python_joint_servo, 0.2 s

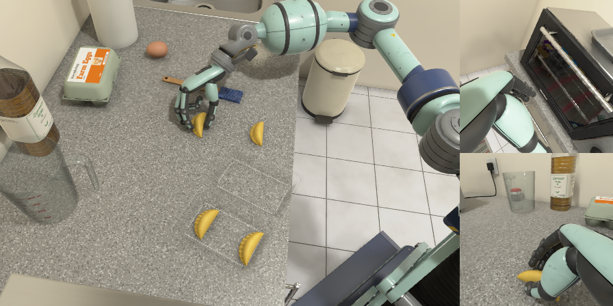R joints 85 117 -85 97 127 -44 2, 367 -631 927, 34 50 -79, 89 -45 10, 23, tips 15 28 124, 24 65 125, 7 67 126, -10 40 66. L joints 84 37 -42 99 -100 90 -81, 568 96 1123, 0 -82 -58, -88 -27 39, 96, tips 15 12 123, 21 -106 124, 4 -106 125, -13 -107 122. Torso joints 261. Camera 672 -156 1613, -37 -44 -82, -80 59 5
right.servo_j([1.481, 2.041, -1.484, 1.690, 2.220, -0.772, 0.042])
right.gripper.move(0.023)
right.move_thumb(0.015, 0.028, 0.124)
right.move_index(0.024, 0.065, 0.125)
right.move_middle(0.007, 0.067, 0.126)
right.move_ring(-0.010, 0.040, 0.066)
left.servo_j([1.460, 0.654, -0.725, 1.734, -1.754, 1.566, -1.406])
left.gripper.move(0.096)
left.move_thumb(0.015, 0.012, 0.123)
left.move_index(0.021, -0.106, 0.124)
left.move_middle(0.004, -0.106, 0.125)
left.move_ring(-0.013, -0.107, 0.122)
torso.move(0.261)

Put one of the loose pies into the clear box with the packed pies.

right.servo_j([1.480, 2.041, -1.483, 1.690, 2.220, -0.774, 0.044])
right.gripper.move(0.019)
right.move_thumb(0.015, 0.031, 0.124)
right.move_index(0.024, 0.064, 0.125)
right.move_middle(0.006, 0.064, 0.125)
